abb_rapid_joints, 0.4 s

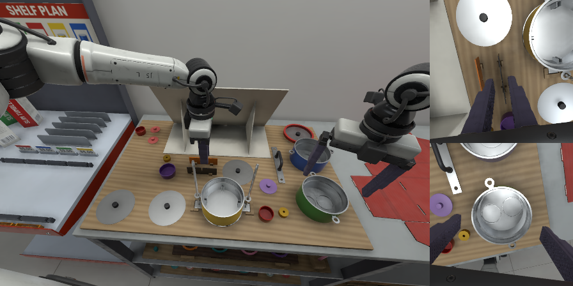R joints 118 43 -125 102 -72 72 -116, 465 -232 142, 0 0 -100, -24 -97 0, 128. L joints 103 27 -112 90 -78 75 -23, 495 128 109, 0 0 -100, -99 -15 0, 22. Torso joints 359. Base. Head 13 45. Camera 149 18 530, 69 15 -71, 22 -98 0
T_ROB_R: MoveAbsJ [118.2,42.9,-124.8,101.9,-72.2,72.2,-116.1], vmax, fine, tool0;
T_ROB_R: g_MoveTo 128.0;
T_ROB_L: MoveAbsJ [103.3,27.3,-111.5,90.0,-77.8,74.9,-22.7], vmax, fine, tool0;
T_ROB_L: g_MoveTo 22.5;
Set_torso [359.0];
Set_base [0.0,0.0,0.0];
Set_head [12.6,45.0];

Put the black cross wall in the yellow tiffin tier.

T_ROB_L: MoveAbsJ [102.0,26.9,-112.0,89.6,-78.7,73.8,-22.5], vmax, fine, tool0;
